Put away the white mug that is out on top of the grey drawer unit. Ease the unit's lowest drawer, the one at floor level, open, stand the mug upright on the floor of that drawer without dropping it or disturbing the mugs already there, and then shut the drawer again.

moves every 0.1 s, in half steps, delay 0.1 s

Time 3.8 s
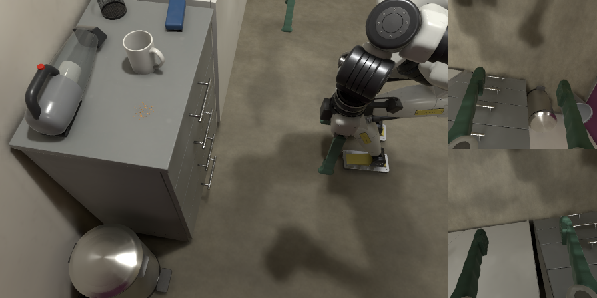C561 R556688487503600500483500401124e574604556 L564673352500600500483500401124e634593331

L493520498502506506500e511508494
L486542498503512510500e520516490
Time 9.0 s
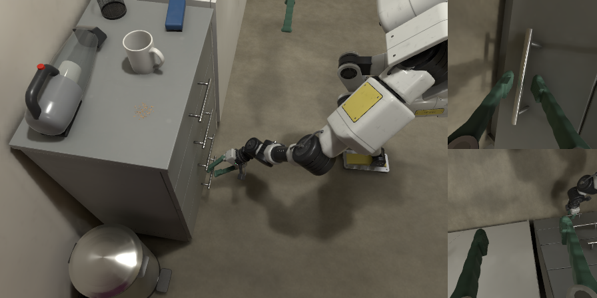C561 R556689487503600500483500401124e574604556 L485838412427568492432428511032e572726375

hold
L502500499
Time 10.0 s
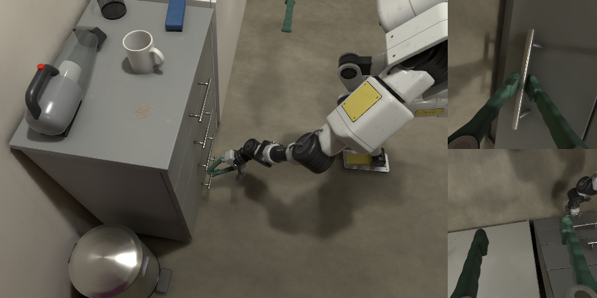C561 R556689487503600500483500401124e574604556 L485839412427568492431428511009e572726376

L506498498
L518498497
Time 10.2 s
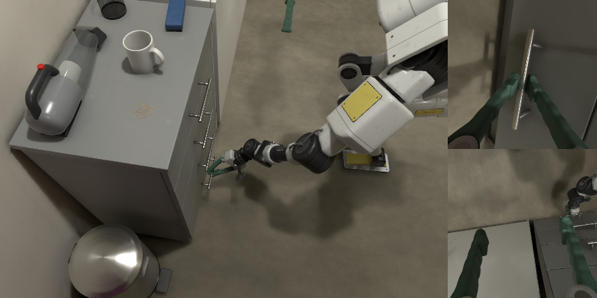C561 R556689487503600500483500401124e574604556 L485839412427568492432428511009e572726376

L534498494
L549498492
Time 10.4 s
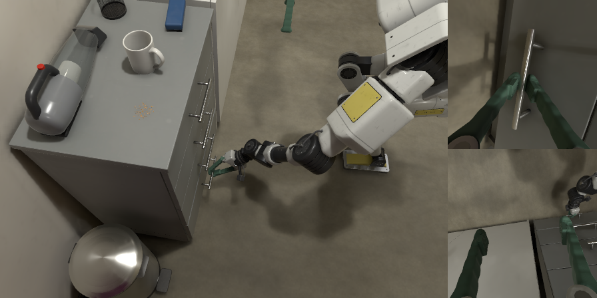C561 R556689487503600500483500401124e574604556 L487839412427568493432428511009e573726375

L570498489e515494461
L577498488e515494461
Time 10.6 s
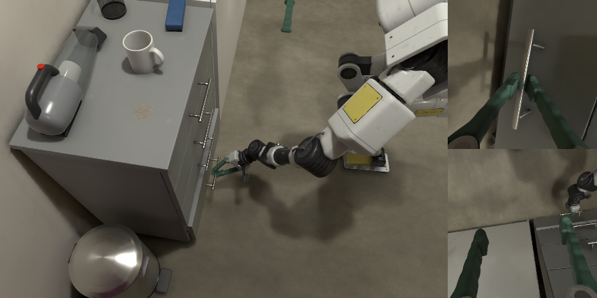C561 R556689487503600500483500401124e574604556 L494839411427568492432428511009e574726371

L574498488
L574498488
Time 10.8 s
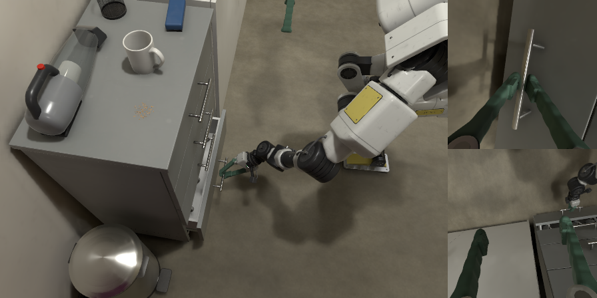C561 R556689487503600500483500401124e574604556 L502839409427568492432428512009e576725367

L580498489
L581498487
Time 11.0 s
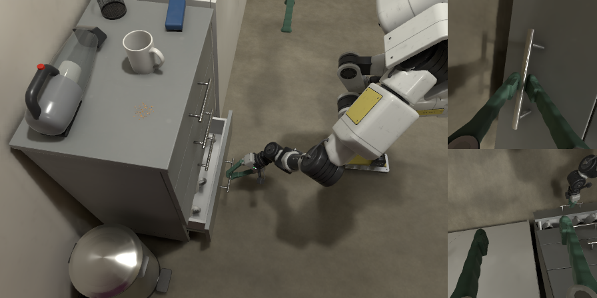C561 R556689487503600500483500401124e574604556 L510839408427568492432428512009e579726364

L580498489e518500481
L580498489e515500486
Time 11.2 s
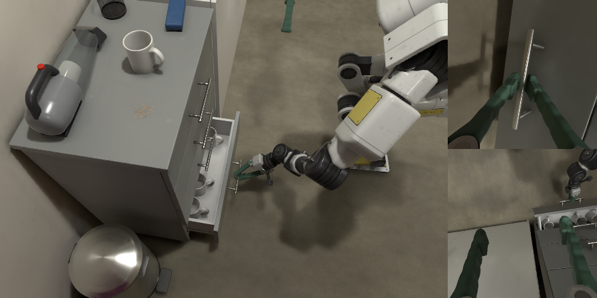C561 R556689487503600500483500401124e574604556 L519839406427568492432428512009e581726361

L580498489e516504488
L580498489e520508490
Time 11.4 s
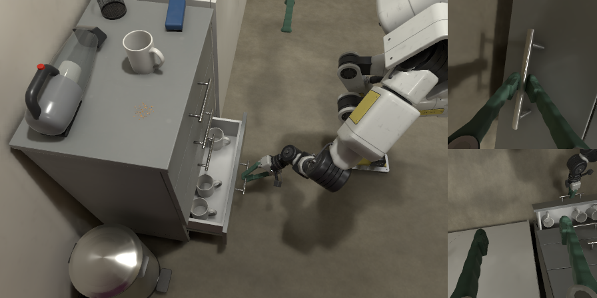C561 R556689487503600500483500401124e574604556 L527839405427567492432428512009e582726360

L580498489e522510493
L578498490e522512496
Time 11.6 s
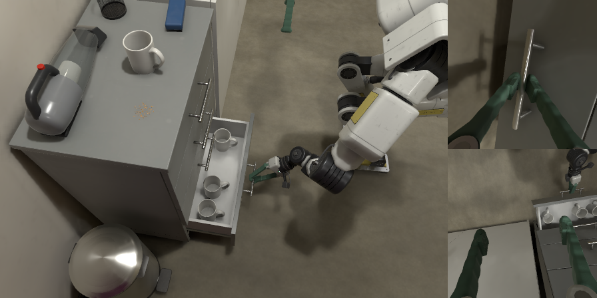C561 R556689487503600500483500401124e574604556 L536839403427567492432427512009e585727360

L574498491e528514496
L567498491e539516492
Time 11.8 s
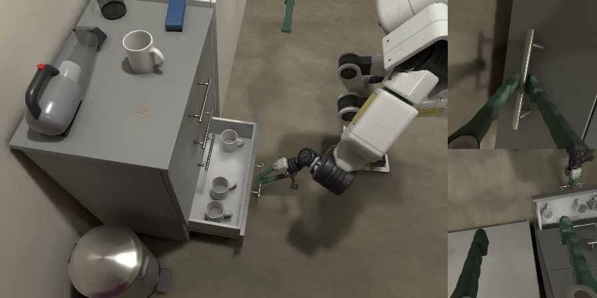C561 R556689487503600500483500401124e574604556 L543839402427567492432427512009e588729359

L554498494
L542498495
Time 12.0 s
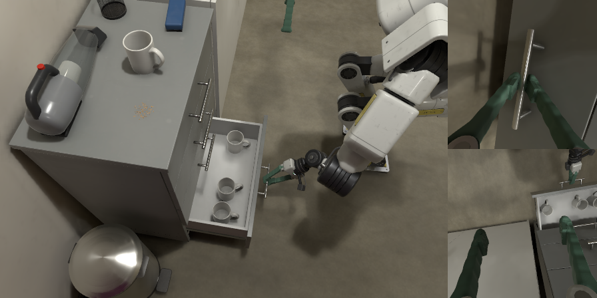C561 R556689487503600500483500401124e574604556 L549839401427568492432428512009e592730358

R500500500 L529498498
L520498500500500500522
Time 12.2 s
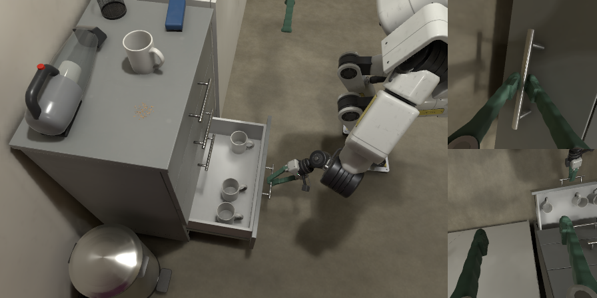C561 R556689487503600500483500401124e574604556 L552839400427568492432428512009e593731358

hold
L504498502
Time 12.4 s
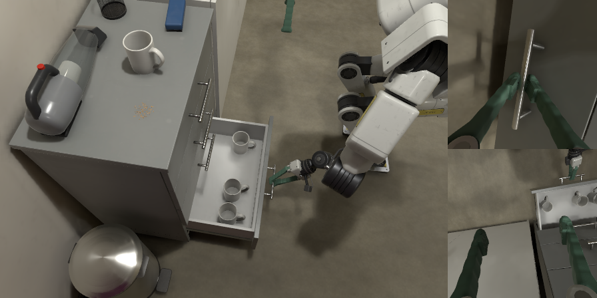C561 R556689487503600500483500401124e574604556 L554839400427567492432427512009e594731358

hold
hold
hold
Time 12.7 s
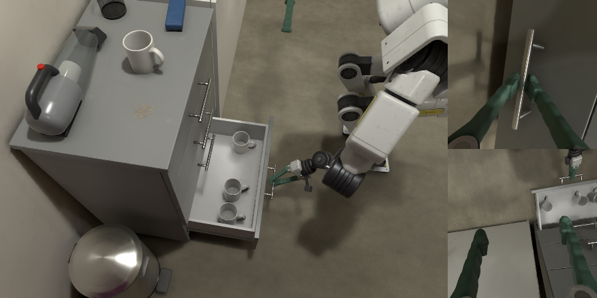C561 R556689487503600500483500401124e574604556 L554839400427567492432427512009e594731358

hold
hold
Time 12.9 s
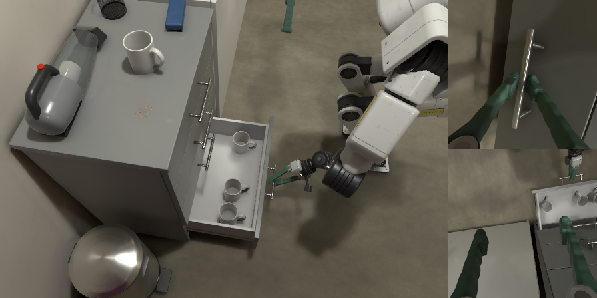C561 R556689487503600500483500401124e574604556 L554838401427567492432427511024e594731358

hold
hold
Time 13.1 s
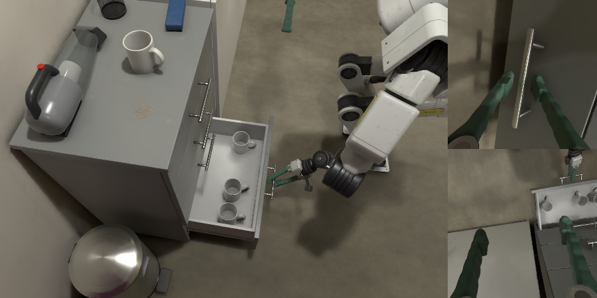C561 R556689487503600500483500401124e574604556 L554838401427568492432428512032e594731358

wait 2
L517484502e517502489
L535466503502500499500e534502476
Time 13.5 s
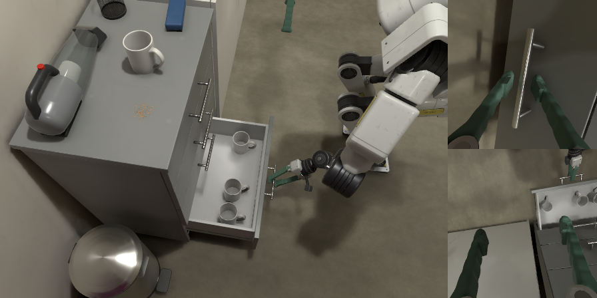C561 R556689487503600500483500401124e574604556 L554838401427567492432427512032e595732358

L542454498501506494500e538488455
L529448495501512492500e529466437
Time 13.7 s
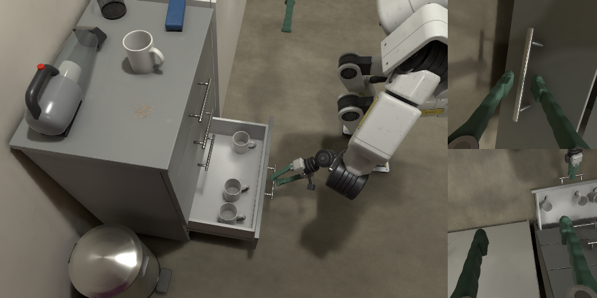C561 R556689487503600500483500401124e574604556 L559834401428569493431428511032e599731353

L515448491502522486500e501436420
L505452486502528480500
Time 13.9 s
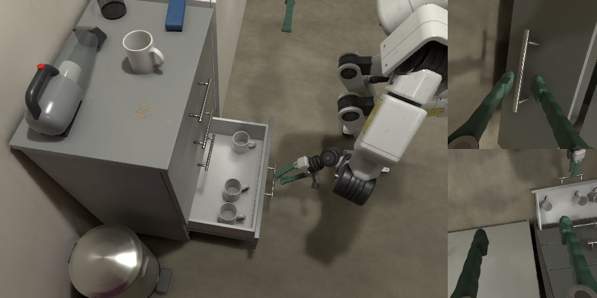C561 R556689487503600500483500401124e574604556 L561828400430572497429431515032e600725345

L498454484503532478500
L498452484504532476500
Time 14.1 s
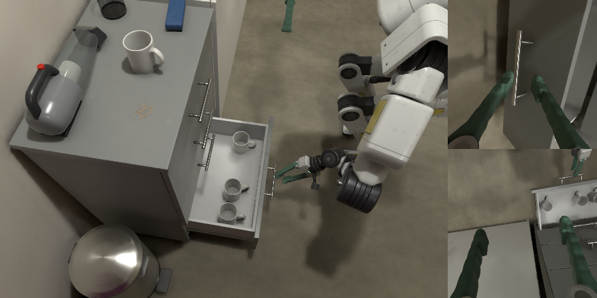C561 R556689487503600500483500401124e574604556 L561823399436577504426437523032e596714336

L499450486504532476500
L499452488504532476500
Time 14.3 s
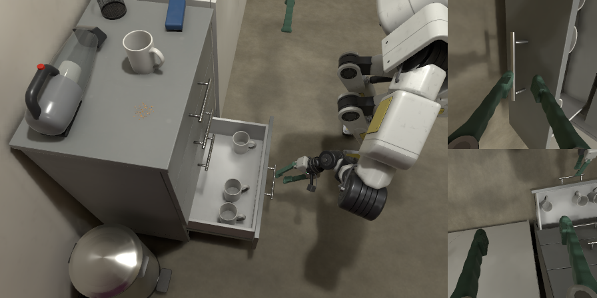C561 R556689487503600500483500401124e574604556 L561818397443581512424442531032e594702328

L494452492503530475500
L491450495502530476500
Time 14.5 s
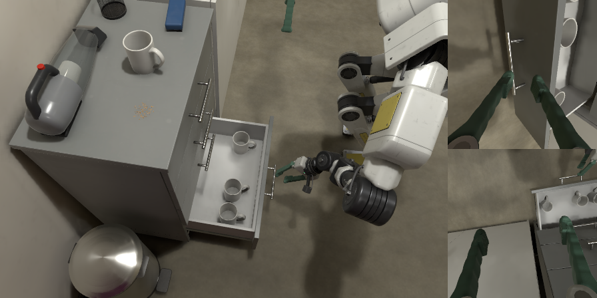C561 R556689487503600500483500401124e574604556 L561813396452585519424448539032e594691323

L486440498494528482500
L481430502484528489540e487440487
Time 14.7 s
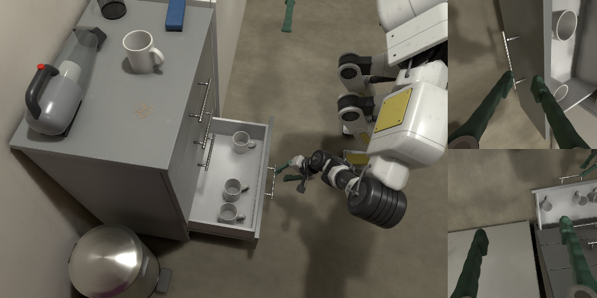C561 R556689487503600500483500401124e574604556 L559807396460589523425454547032e594683320

L473426508476526496540
L468424515474524500540
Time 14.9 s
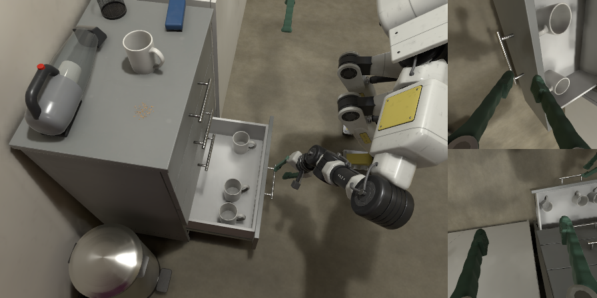C561 R556689487503600500483500401124e574604556 L557799397464591521429459557037e592678320

L466426519476522501540
L468430520476522501540
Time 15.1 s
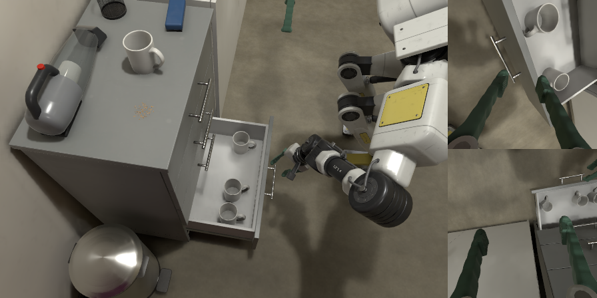C561 R556689487503600500483500401124e574604556 L554791399465593516434464566063e588676321

L468434520476520501540e418486544
L463432521476520501539e402480556
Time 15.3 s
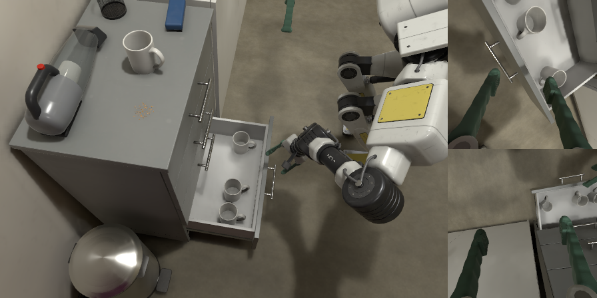C561 R556689487503600500483500401124e574604556 L551784401466593511440469574092e581675325

L462430519476520501500
L460426521474520502500
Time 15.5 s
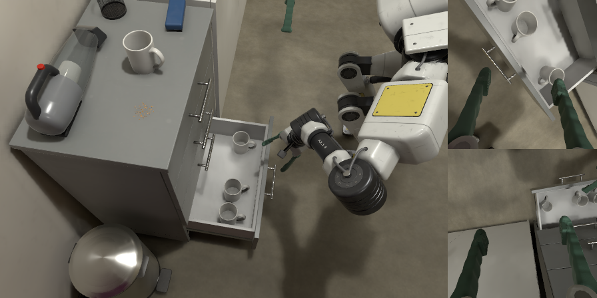C561 R556689487503600500483500401124e574604556 L548777403466594506446475581121e571672331

L457418523471522502500
L454416526471524502500e393430611
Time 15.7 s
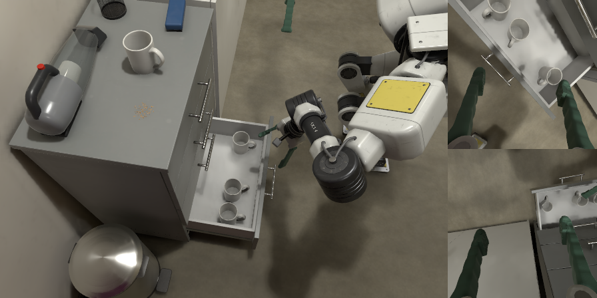C561 R556689487503600500483500401124e574604556 L544769406465594501453481587124e561668340

L460424523474520502500e410410605
L468436517477516503500e431404594
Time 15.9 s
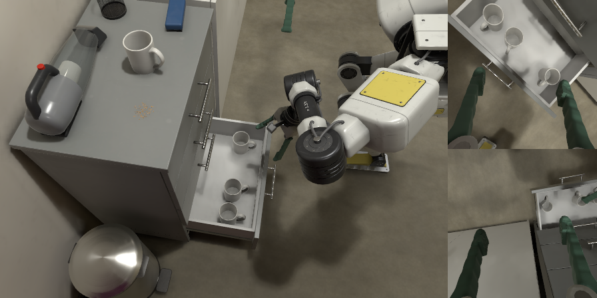C561 R556689487503600500483500401124e574604555 L539760409464593496462489592124e552659350

L476452511481512502500e454418574
L482468509487508500500e473436556
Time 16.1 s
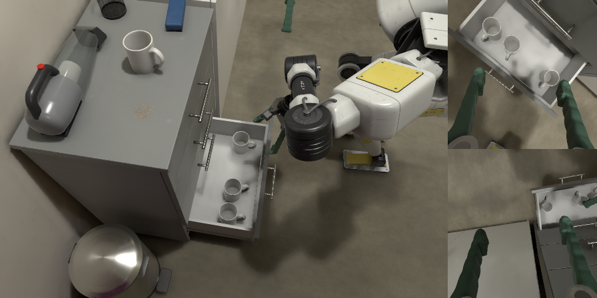C561 R556689487503600500483500401124e574604556 L537754410462592491467496594124e547650358

L491484505493504501500e485464529
Le494488512
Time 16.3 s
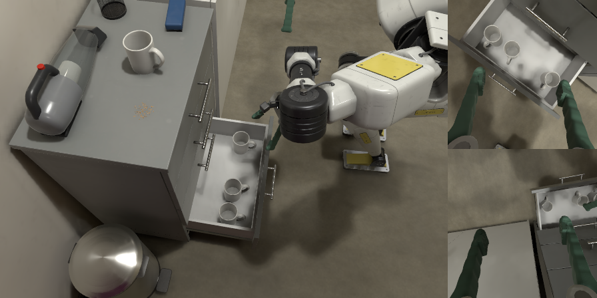C561 R556689487503600500483500401124e574604556 L535751411462592488469500595124e545646361

L500500500
hold
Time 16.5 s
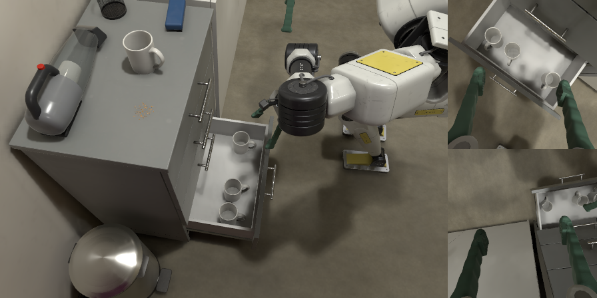C561 R556689487503600500483500401124e574604556 L535751411462592488470500595124e545646362

hold
R500492500e501494502 L500492500e505502491
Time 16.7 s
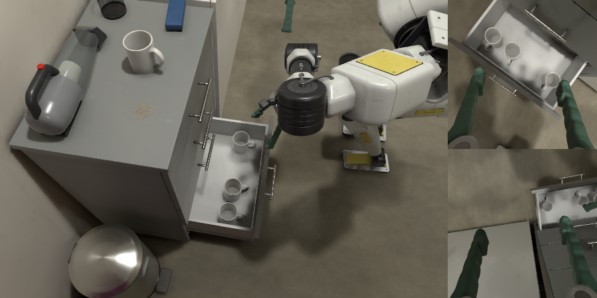C561 R556689487503600500483500401124e574604556 L535751411462592488469500595124e545646362

R502478499e506480501 L500478500e509490488
R502462499e512464499 L500462500e513472490
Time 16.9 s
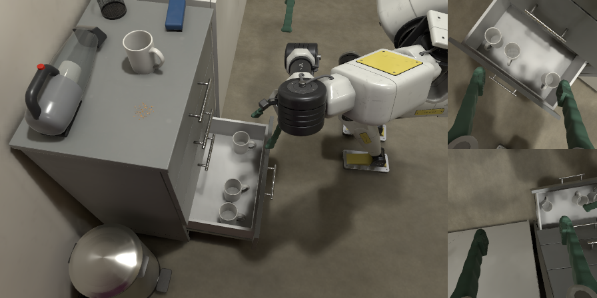C561 R556687487503600500483500401124e575602556 L535750411462592488469500595124e546645361

R503450500e515454496 L500450500e514456492
R502440499e519446495 L500440500e518450491
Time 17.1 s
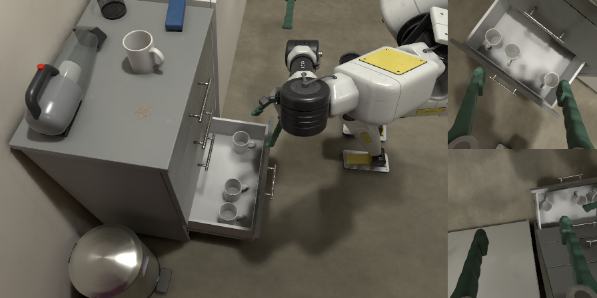C561 R556683487503600500483500401124e576597555 L535745411462592488469500595124e548641360

R502444499e516448495 L500444500e518454491
R502450499e516450498 L500450500e517458492
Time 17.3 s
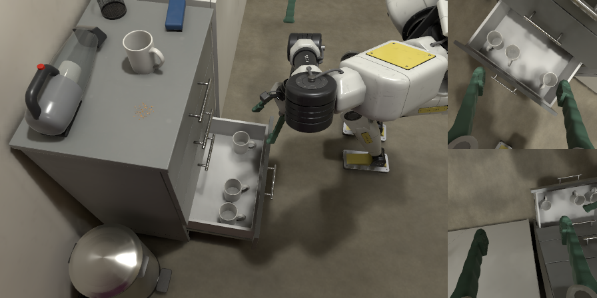C561 R556676487503600500483500401124e578591555 L535738411462592488470500595124e549635359

R503452500500502503500e514452499 L500458500e515462493
R504446499501502504500e519444498 L500456500e515462493
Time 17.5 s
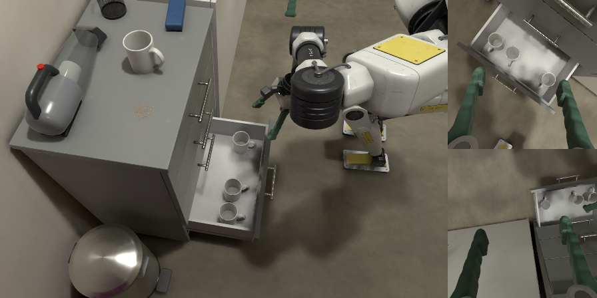C561 R557671487503600500483500401124e580586554 L535733411462592488469500595124e551631358

R502454499500500500500e532422493 L500454500e517460492
R497464500e537416489 L500456500e517462492
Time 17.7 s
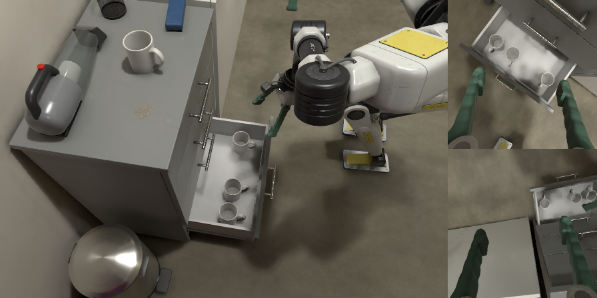C561 R557665486502600500483500402124e583578553 L535728411462592488469500595124e553627358

R494466502e531426491 L500460500e515464493
R496468501e521442494 L500466500e515468493
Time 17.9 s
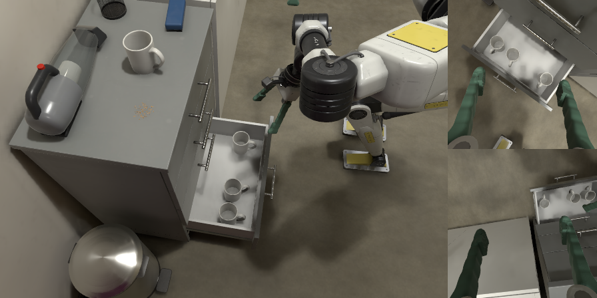C561 R557661487503600500483500401124e586570552 L535724411462592488469500595124e554623357

R500474500e513456497 L500478500e512476496
L500492500
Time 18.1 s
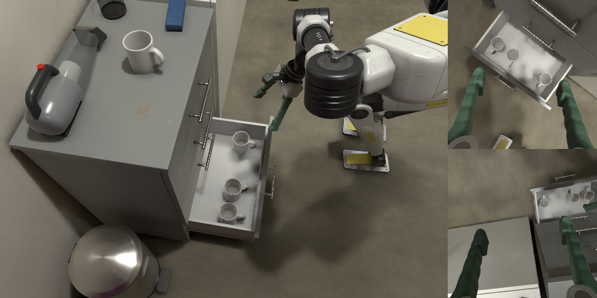C561 R556658487503600500483500402124e588565551 L535720411462592488469500595124e556620357

R500498500
L500502500
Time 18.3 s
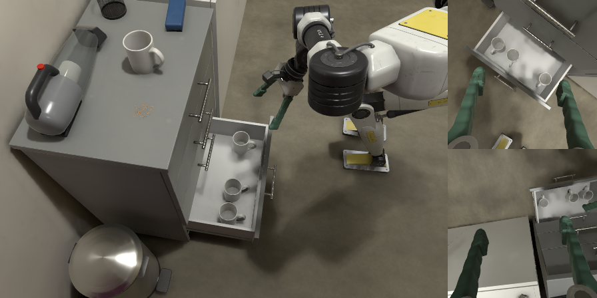C561 R557657487503600500483500401124e588565551 L535720411462592488469500595124e556620357

hold
hold
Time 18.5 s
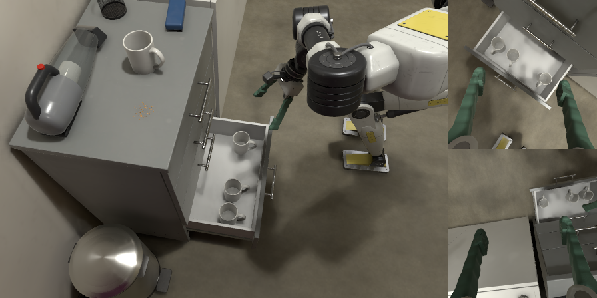C561 R556658487503600500483500401124e588565551 L535720411462592488469500595124e556620357

L493476501500504500500e504472492
L481454502500510500500e510444490
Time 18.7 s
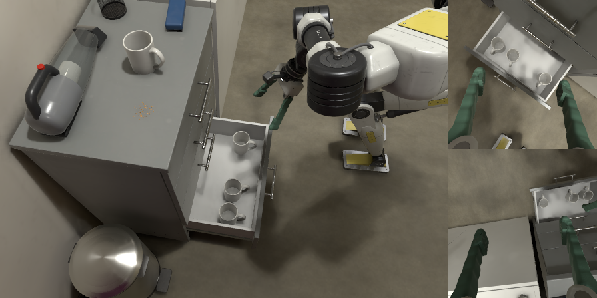C561 R556657487503600500483500401124e588565551 L535720411462592488470500595124e556618357

L471430502500514503500e516418485
L464414503500516503500e524434476
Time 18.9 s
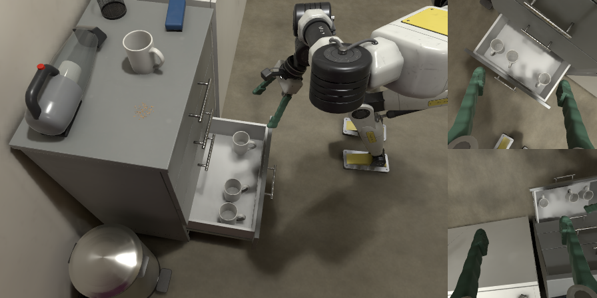C561 R556657487503600500483500401124e588565551 L532714411461592489474500597124e558610355

Re502498499 L460402503500516503500e531446465
L456398502501518504500e536448465
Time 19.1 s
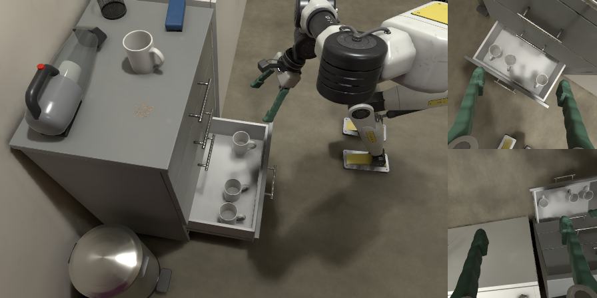C561 R556657487503600500483500401124e588564551 L528704412459591492480500598124e561604352

L456396502501520504500
L457394503500518503500
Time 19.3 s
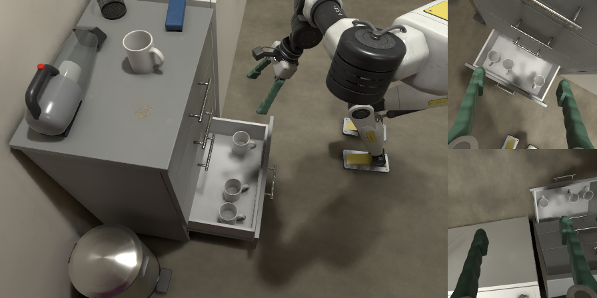C561 R556657487503600500483500401124e588565551 L524693412457590495487499599124e565599348

L457396503500518503500
L454398503501520504500
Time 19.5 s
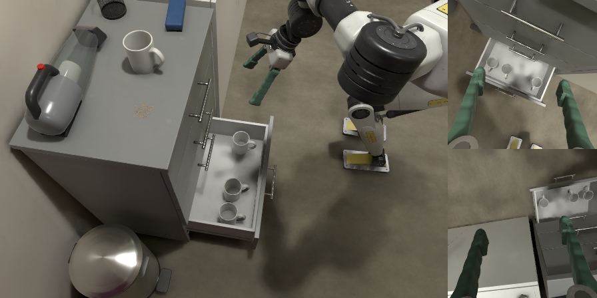C561 R556657487503600500483500401124e588565551 L519682412456590498494499600124e568595346

L446402502501520504500e524466489
L435408505501520504500e516466501
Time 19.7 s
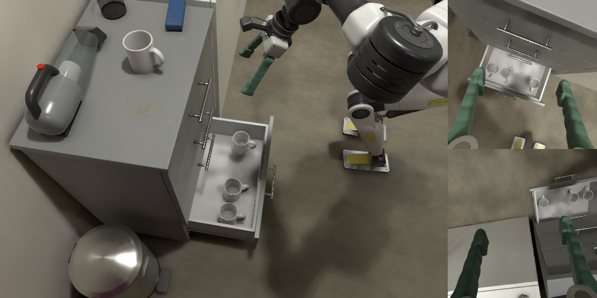C561 R556657487503600500483500401124e588565551 L514671413455589502501499600124e570592344

L422422510499520506500e503474510
L410438511499518506500
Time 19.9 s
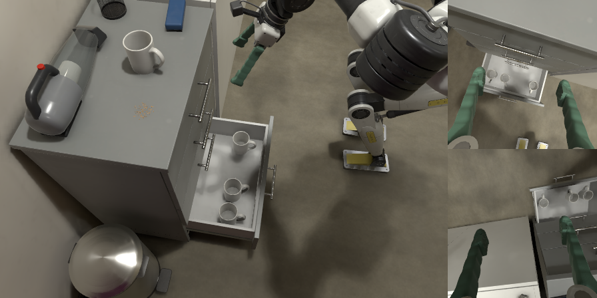C561 R556657487502600500483500401124e588564551 L507661413454589505509499600124e571589345

L397456511501516504500
R500500500 L393472512501516504500
